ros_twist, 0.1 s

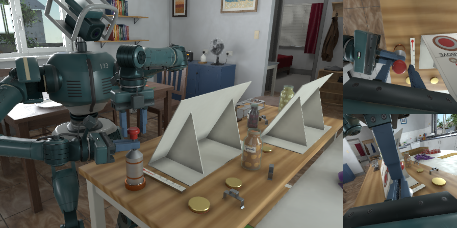R 524 26 139, 6 99 -10, 100 -6 0, 7. L 525 24 181, 0 0 -100, 0 100 0, 46. Base. Camera 1181 -225 457, -83 47 -31, 49 87 1

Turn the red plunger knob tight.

right_twist: {linear: {x: 0.000, y: 0.000, z: 0.000}, angular: {x: 0.00, y: 0.00, z: 0.00}}
right_gripper: {position: 0.000}
left_twist: {linear: {x: 0.000, y: 0.000, z: 0.000}, angular: {x: 0.01, y: 0.00, z: 2.00}}
left_gripper: {position: 0.046}
cmd_vel: {linear: {x: 0.000, y: 0.000}, angular: {z: 0.00}}
